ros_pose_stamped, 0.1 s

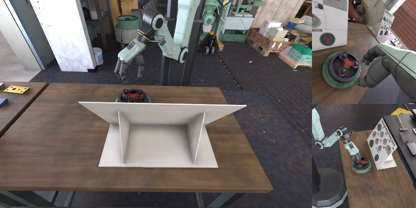R 409 -246 126, 0 1 -100, 57 -82 -1, 59, tips 19 17 149, 31 95 150, 8 95 150, -13 48 80. Base. Camera 1006 -88 511, -74 -5 -68, -9 99 4
pose: {position: {x: 0.4085, y: -0.2463, z: 0.1263}, orientation: {x: -0.954, y: -0.301, z: 0.000, w: 0.003}}
gripper: {position: 0.0587}
thumb: {thumb_x: 0.0192, thumb_y: 0.0174, thumb_z: 0.1488}
index: {index_x: 0.0307, index_y: 0.0952, index_z: 0.1501}
middle: {middle_x: 0.0080, middle_y: 0.0953, middle_z: 0.1501}
ring: {ring_x: -0.0135, ring_y: 0.0483, ring_z: 0.0797}
base: {forward: 0.0000, left: 0.0000, turn_left: 0.000}

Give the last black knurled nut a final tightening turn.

pose: {position: {x: 0.3863, y: -0.2730, z: 0.1402}, orientation: {x: -0.954, y: -0.300, z: 0.003, w: 0.003}}
gripper: {position: 0.0594}
thumb: {thumb_x: 0.0193, thumb_y: 0.0169, thumb_z: 0.1488}
index: {index_x: 0.0307, index_y: 0.0954, index_z: 0.1500}
middle: {middle_x: 0.0079, middle_y: 0.0955, middle_z: 0.1500}
ring: {ring_x: -0.0134, ring_y: 0.0484, ring_z: 0.0791}
base: {forward: -0.0001, left: 0.0000, turn_left: 0.000}
